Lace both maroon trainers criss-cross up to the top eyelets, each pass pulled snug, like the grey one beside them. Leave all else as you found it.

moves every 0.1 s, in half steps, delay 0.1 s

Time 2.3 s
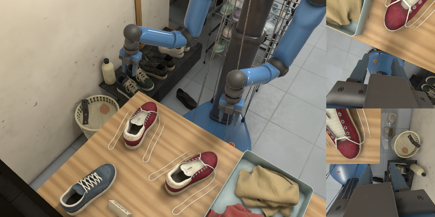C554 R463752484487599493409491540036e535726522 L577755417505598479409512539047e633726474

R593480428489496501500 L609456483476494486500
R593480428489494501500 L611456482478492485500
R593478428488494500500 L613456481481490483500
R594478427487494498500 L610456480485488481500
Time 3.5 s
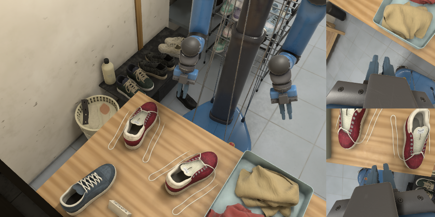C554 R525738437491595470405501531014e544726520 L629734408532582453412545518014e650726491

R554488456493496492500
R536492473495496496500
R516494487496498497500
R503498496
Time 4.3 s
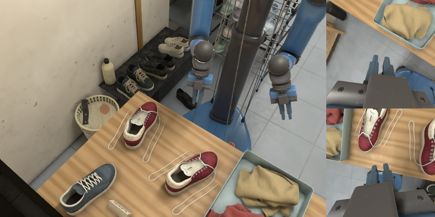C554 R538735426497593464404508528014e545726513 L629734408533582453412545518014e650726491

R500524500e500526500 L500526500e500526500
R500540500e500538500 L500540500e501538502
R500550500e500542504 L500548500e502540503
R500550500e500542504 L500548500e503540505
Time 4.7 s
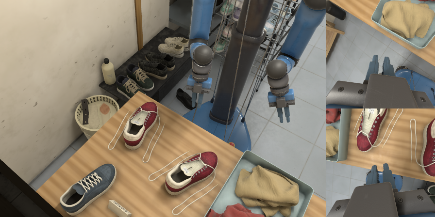C554 R538742426497593464404508528014e545730514 L629741408533582453412545518014e650731492

R500542500e500540500 L500542500e501540502
R500536500e499540498 L500538500e500540500
R500536500e499540498 L500536500e499540498
R500528500e499540494 L500528500e497542495
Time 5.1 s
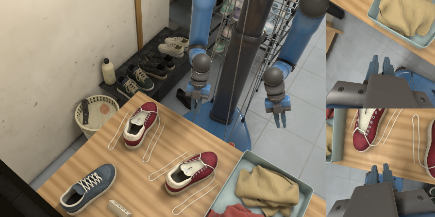C554 R538752426497593464404508528014e545742514 L629751408533582453412545518014e650742492

R500514500e500526491 L500514500e496528493
L500502500
hold
hold
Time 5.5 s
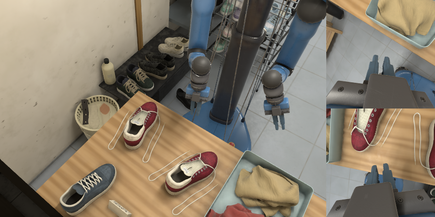C554 R538754426497593464404508528014e545745513 L629753408533582453412545518014e650746491

hold
hold
B499493499
B498481497
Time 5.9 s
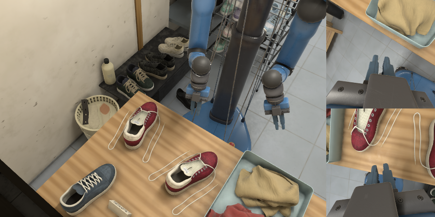C554 R537754427497593464404508528014e544745514 L628753408532582453412545518014e649746492

B496470495
B495466494
B496470494
B498481496
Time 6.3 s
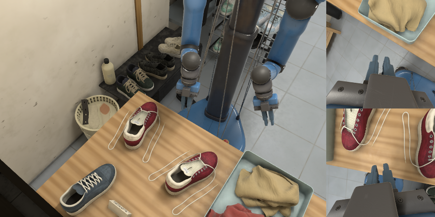C554 R525754435497593464405508529014e535745520 L616753415532582453413545519014e640746497

hold
B500501501
B500502501
B500499500
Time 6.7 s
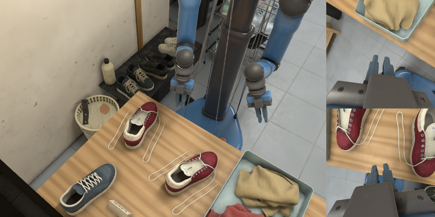C554 R522754436496593464405508529014e531745523 L613753416532582453413545519014e635746499

B499496499
B499494498
B499493499
B499493499
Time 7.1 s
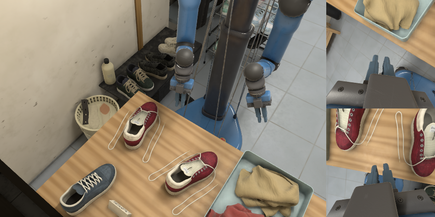C554 R520754438496593464405508530014e530745524 L611753417532582452413545520014e635746500

B499493499
B499493499
B499493499
B499492498
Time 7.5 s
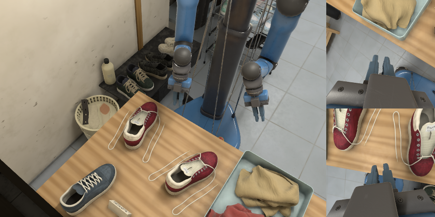C554 R518754440496593464405508530014e527745526 L608753419531582453413545520014e631746502

B499491498
B499490498
B499490498
B499490498
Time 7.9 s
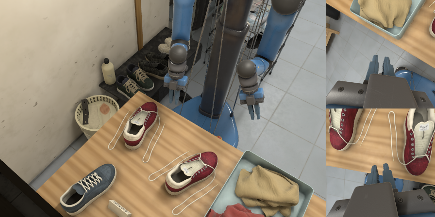C554 R513754443496593464405508531014e523745529 L604753421531582452413545520014e627746504

B498490499
B498489499
B499489498
B499489498
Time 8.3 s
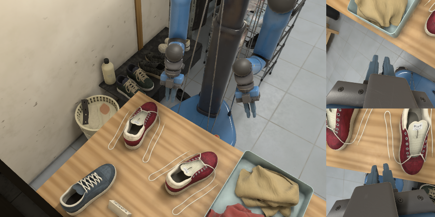C554 R509754446496593464405508531014e519745532 L599753424531582452413545521014e623746506

B499490498
B498490498
B499490498
B499491499
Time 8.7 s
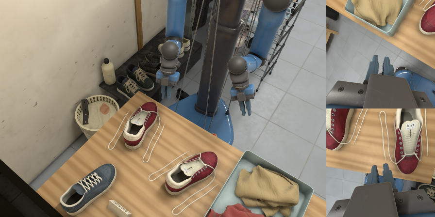C554 R505754448496593464405508532014e516745534 L595753426531582452413545521014e620746508

B499491499
B498491498
B499492498
B499493499
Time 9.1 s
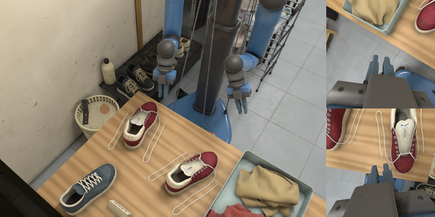C554 R501754451495593464406508532014e513745537 L591753428530582452413545522014e617746510

B499493499
B499494499
B500495499
B500496499
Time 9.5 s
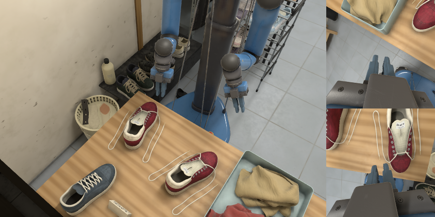C554 R499754453495593464406508532014e510745539 L589753430530582452413545522014e614746512

B499497499
B499498500
B500498500
hold
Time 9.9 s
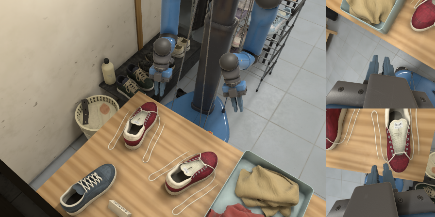C554 R498754454495593464406508533014e509745540 L588753431530582452413545522014e613746513

hold
hold
hold
hold
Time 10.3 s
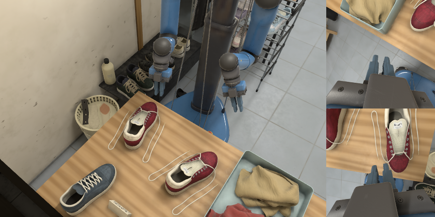C554 R497754454495593464406508533014e509745540 L587753431530582452413545522014e613746513

hold
hold
hold
hold
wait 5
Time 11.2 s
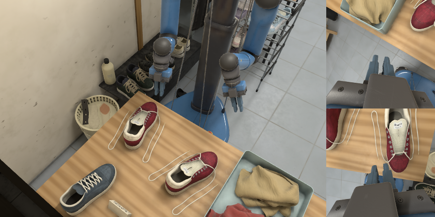C554 R497754454495593464406508533014e509745540 L587753431530582452413545522014e613746513

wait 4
B500500497
B500500485
B500500471
B500500467
B500500476
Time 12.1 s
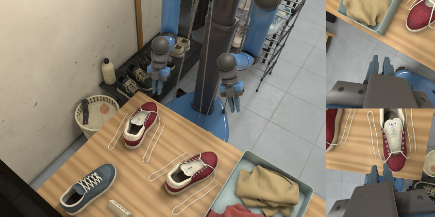C554 R492754458493593464408508538014e508745544 L581753430527582450415545527014e610746510

hold
hold
hold
hold
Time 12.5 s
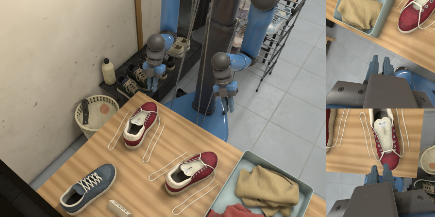C554 R489754460492593465409508541014e508745545 L577753429526582449416545530014e609746509

hold
hold
R511504482503494500500
R527512460507490500500
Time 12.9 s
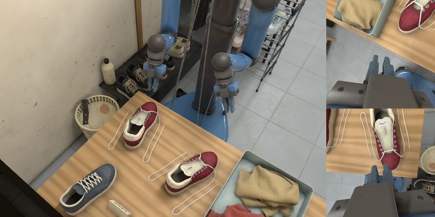C554 R490754460492593465409508540014e508745544 L577753429526582449416545530014e610746509

R543528437513484498500
R552546426519480498500
R543568437520484497500
R529590458520490497500
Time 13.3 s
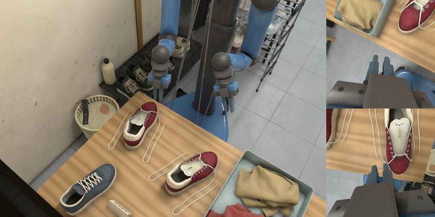C554 R499762446497597475405505529014e509741530 L577753429526582449416545530014e610746509

R516602478520494497500
R507604490519498498500
R504604495519498498500
R505596496519500498500
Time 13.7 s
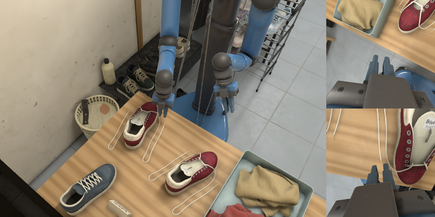C554 R502785441499600491404502527014e509739524 L577753429526582449416545530014e610746509

R503572498513500498500
R502546499507500500500
R500522500
hold
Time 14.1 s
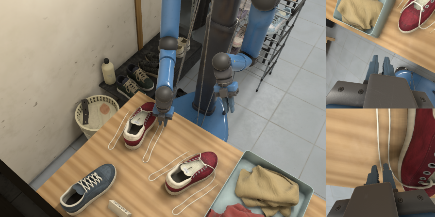C554 R503798440500600500404500526014e509737521 L577753429526582449416545530014e610746509

hold
hold
R500512500500504500500
R499524498500508500500
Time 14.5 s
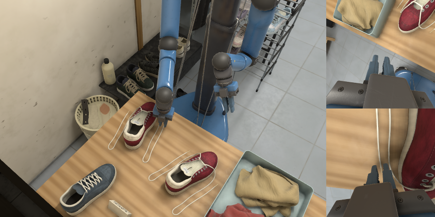C554 R503799441500600500404500526014e509737521 L577753429526582449416545530014e610746509

R499526498
R500524500500502500500
R501520502
R500514500
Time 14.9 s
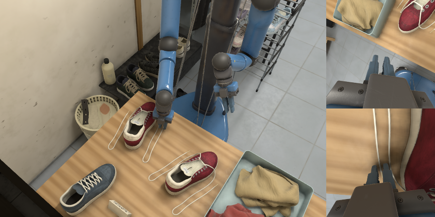C554 R503805441500600500405500530014e509737520 L577753429526582449416545530014e610746509

R500506500
hold
R500500500500500500486
hold
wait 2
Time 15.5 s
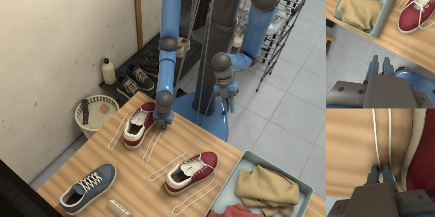C554 R503807441500600500405500530014e509737520 L577753429526582449416545530014e610746509

hold
hold
R500496500
R500488500
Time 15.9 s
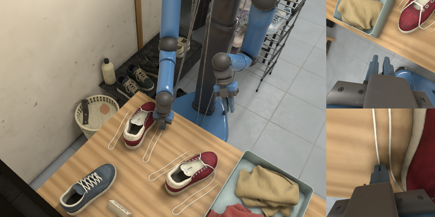C554 R503806441500600500405500530003e509737520 L577753429526582449416545530014e610746509

R500476500
R501464502
R500468500
R500484500
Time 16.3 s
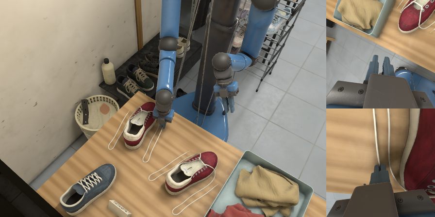C554 R503802440500600500405500530003e509737520 L577753429526582449416545530014e610746509

hold
hold
R498462501496502501500
R498422504490504500500
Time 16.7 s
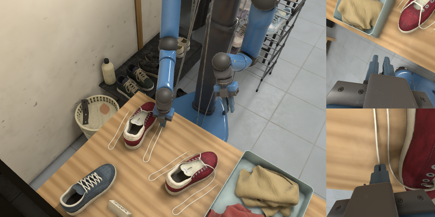C554 R503800440500600500405500530003e509737520 L577753429526582449416545530014e610746509

R496396508487506500500
R492382509484506502500
R482378516480502503500
R474380525474496505500
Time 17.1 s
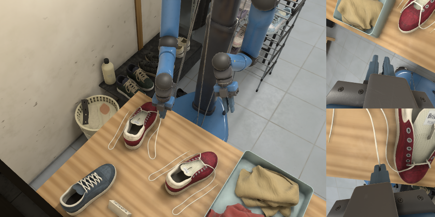C554 R501775442499599487406503534003e509740526 L577753429526582449416545530014e610746509

R464386532469492508500
R454390539466490511500
R442398546466486518500
R430408550471482524500
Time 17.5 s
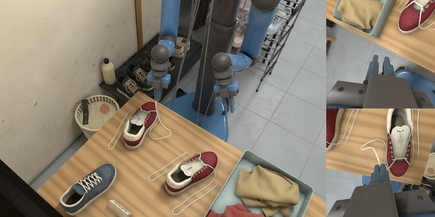C554 R493750449494593463404504526003e507743536 L577753429526582449416545530014e610746509

R416426551479480528500
R401444552488480531500
R393462551498480534500
R387474553508478537500
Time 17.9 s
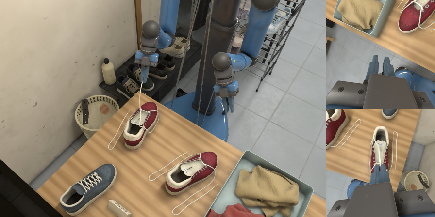C554 R477736459484585450402489514003e505744541 L577753429526582449416545530014e610746509

R384484552512478536500
R383490551516480535500
R383494553520480533500
R385496557523478530500
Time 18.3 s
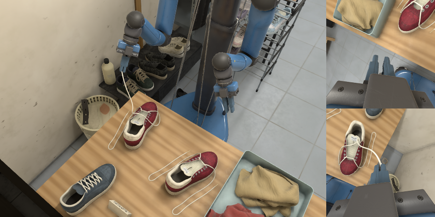C554 R452732471470583452407464496003e499744542 L577753429526582449416545530014e610746509

R386498561523478528500
R388502564525478526500
R392504569526478525500
R393508573527478522500
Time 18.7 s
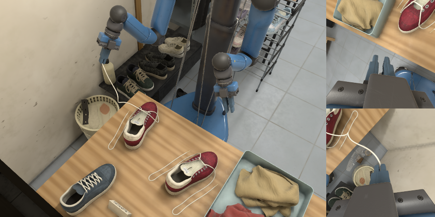C554 R425732485460583461421447470003e489742543 L577753429526582449416545530014e610746509

R395510574524476519500
R398512577526476518500
R400514580526476515500
R403518583527476512500
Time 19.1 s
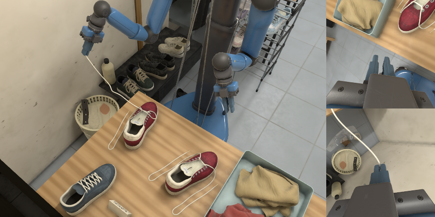C554 R402734502455584469436445446003e480739546 L577753429526582449416545530014e610746509

R403520583525478514500
R404518582524478512500
R409516581524478509500
R417516573522480509500
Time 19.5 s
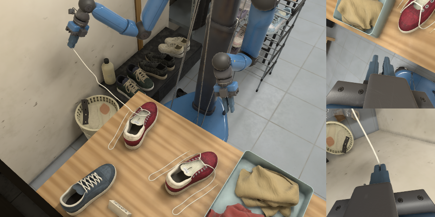C554 R381738520452585476451452427003e470736550 L577753429526582449416545530014e610746509

R451510545514488505500
R485502516
hold
R500498500
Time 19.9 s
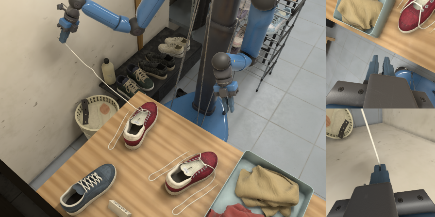C554 R373740527452585480458457420003e467734551 L577753429526582449416545530014e610746509

hold
hold
hold
hold
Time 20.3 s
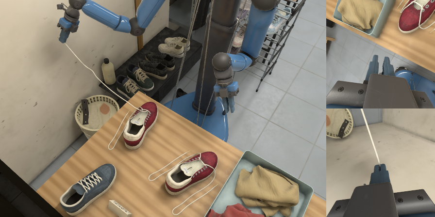C554 R373740527452585480458457420003e467734551 L577753429526582449416545530014e610746509

R500500500
hold
R492500506501498502500
R473504520503496500500
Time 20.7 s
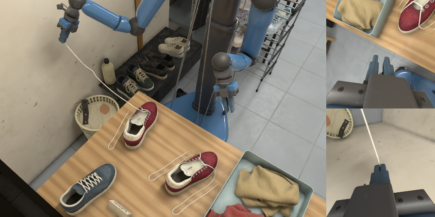C554 R373740527452585480458457420003e467734551 L577753429526582449416545530014e610746509

R463506530504496499500 L490500503501500502500
R463504528502498499500 L469500508502502503500
R472502519 L444502515503504508500
R487502510 L413504521502508516500
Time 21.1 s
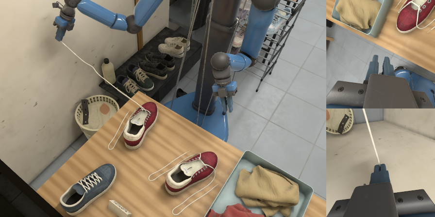C554 R365741533453586480460459418003e461731553 L573753431524583450415543531014e608746506

R502502509500502500500 L394506525501512522500
R516510518500504497500 L385508527504512525500
R529522536498508494500 L380506530508510524500
R541534554497514492500 L378506531511508522500
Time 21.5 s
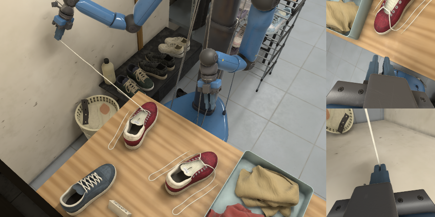C554 R366743536453586481458459419003e464732555 L549755436507587451412529538014e601746500

R550544570497518492500 L378506531513508520500
R556550578497518492500 L377506530514506519500
R557548575496518491500 L377506530518504517500
R552542566496518491500 L377506530520504513500
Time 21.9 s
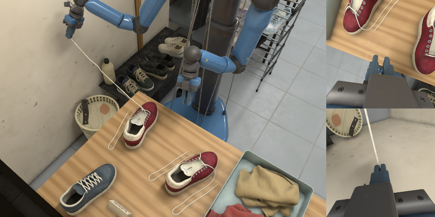C554 R378753552456588484445460427003e476739561 L522756443492591459411512544014e586745494

R541534554500514493500 L379506529522502509500
R528526537501508494500 L379504529525500506500
R516514521499506496500 L376506528528500501500
R506506508 L379508529529500496500
